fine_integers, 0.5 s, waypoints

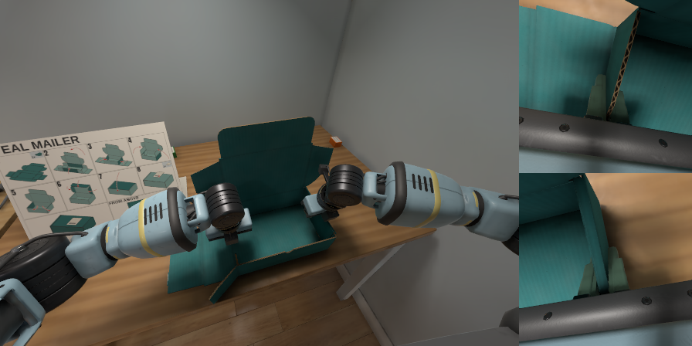R 519 -226 839, 34 4 -94, 14 -99 1, 8. L 488 31 817, 22 3 -97, 14 -99 1, 2. Base. Head -8 42. Camera 191 -12 1327, 74 -10 -67, -14 -99 0
51930,-22612,83878,-30677,-2221,-5440,845,48793,3118,81711,-31042,-2141,-3533,224,0,0,0,-1384,7328

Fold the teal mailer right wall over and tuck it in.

52158,-22551,82223,-30638,-2347,-5432,559,48824,3226,80012,-31047,-1980,-3395,0,-2,0,0,-1404,7327
